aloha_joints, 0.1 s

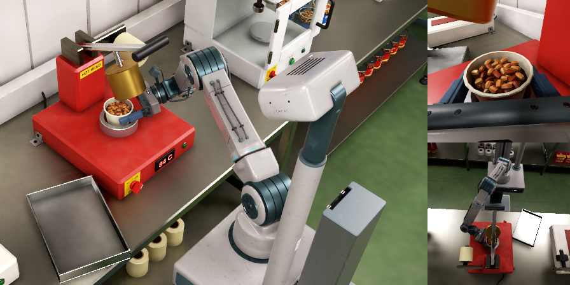R joints 19 62 -13 82 88 89 36, 671 -77 144, 40 89 -23, 91 -42 -1, 84. Torso joints 615. Camera -398 957 1500, 40 -59 -70, -76 -64 10
[0.336, 1.082, -0.232, 1.439, 1.537, 1.557, 0.636, 0.76, 0.615]

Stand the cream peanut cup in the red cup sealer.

[0.339, 1.097, -0.229, 1.432, 1.538, 1.554, 0.628, 0.74, 0.615]
